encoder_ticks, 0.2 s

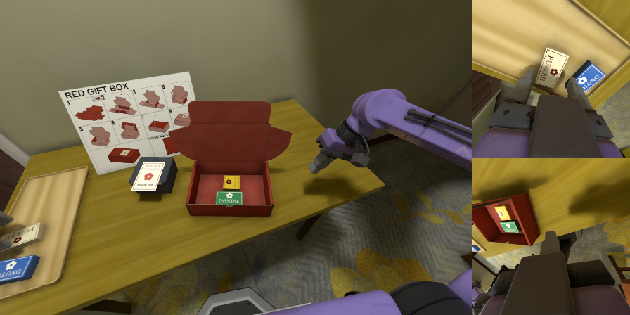R joints 155 80 33 119 -35 -94 71, 423 -292 146, 5 34 -94, -16 -93 -34, 0. L joints 149 101 41 96 -55 -123 -22, 401 570 70, 1 -1 -100, -89 -45 -1, 70. Torso joints 635. Base. Camera 127 -12 569, 66 -11 -75, -16 -99 0
3811,2954,2428,3403,1655,975,2858,0,3738,3202,2514,3139,1417,648,1795,70,635,0,0,2048

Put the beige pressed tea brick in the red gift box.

3812,2954,2428,3403,1655,975,2858,0,3751,3180,2486,3116,1411,675,1666,70,635,0,0,2048
